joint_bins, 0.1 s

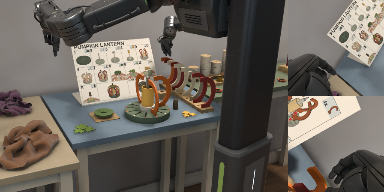R joints 54 38 -72 67 23 -63 53, 627 -344 986, -8 -33 -94, 97 -26 1, 13, tips 13 26 105, 20 52 105, 5 52 105, -8 34 55, -18 32 50. L joints 43 57 -41 86 79 -60 -21, 574 334 1111, 0 0 -100, -82 57 0, 45, tips 13 0 104, 13 -79 105, 6 -37 62, -8 -34 55, -18 -32 50. Torso joints 931. Base. Camera -771 1034 1472, 71 -61 -35, -65 -76 1

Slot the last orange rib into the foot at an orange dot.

127 126 128 123 128 131 127 41 128 128 128 128 128 128 128 128 128 128 128 128 128 128 128 128 128 128 128 128 128 128 144 128 128 128 128 128 128 128 128 128 128 128 128 128 128 128 128 128 128 128
